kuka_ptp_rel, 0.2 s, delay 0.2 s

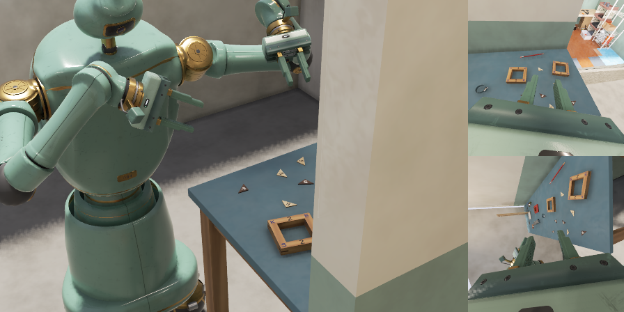R joints 101 22 -42 104 -122 87 57, 566 28 1098, 30 84 -46, 8 -50 -86, 45. L joints 64 74 6 133 -131 104 -8, 510 338 1077, 84 -21 -50, -30 -95 -11, 32. Torso joints 135. Camera 1627 -477 1759, -73 41 -55, 51 86 -3

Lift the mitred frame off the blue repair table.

R: PTP_REL {A1 -0.28, A2 -1.19, A3 0.04, A4 -1.81, A5 0.13, A6 -0.37, A7 1.13}
L: PTP_REL {A1 10.26, A2 -7.57, A3 -12.84, A4 -8.44, A5 -6.01, A6 4.38, A7 -2.67}
